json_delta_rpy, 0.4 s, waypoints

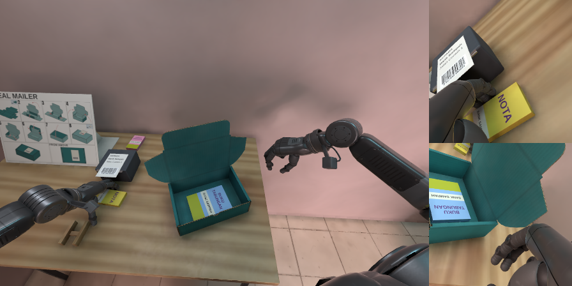R 372 -363 137, 6 6 -100, 72 69 8, 24, tips 15 27 124, 24 67 126, 6 66 125, -10 40 66, -21 39 59. L 515 220 10, 1 0 -100, -89 46 -1, 96, tips 15 20 119, 21 -117 117, 4 -115 122, -13 -111 120, -28 -106 101. Base. Camera 76 -30 612, 69 -25 -68, -34 -94 0

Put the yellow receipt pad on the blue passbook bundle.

{"right": {"position": {"x": 0.1, "y": 0.1, "z": 0.0}, "thumb": {"thumb_x": 0.3, "thumb_y": 0.5, "thumb_z": -0.4}, "index": {"index_x": 0.0, "index_y": -0.1, "index_z": 0.0}, "middle": {"middle_x": 0.0, "middle_y": -0.2, "middle_z": -0.1}, "ring": {"ring_x": 0.0, "ring_y": 0.0, "ring_z": 0.5}, "little": {"little_x": 0.3, "little_y": 0.0, "little_z": 0.0}}, "left": {"position": {"x": -1.7, "y": 0.4, "z": 3.0}, "rotation": {"roll": 0.2, "pitch": 0.7, "yaw": 0.0}, "thumb": {"thumb_x": -0.1, "thumb_y": -11.5, "thumb_z": 5.6}, "index": {"index_x": 0.1, "index_y": -5.3, "index_z": -3.7}, "middle": {"middle_x": 0.0, "middle_y": 17.0, "middle_z": 3.8}, "ring": {"ring_x": 0.0, "ring_y": 0.0, "ring_z": -0.1}, "little": {"little_x": 0.8, "little_y": 15.3, "little_z": 7.7}}}
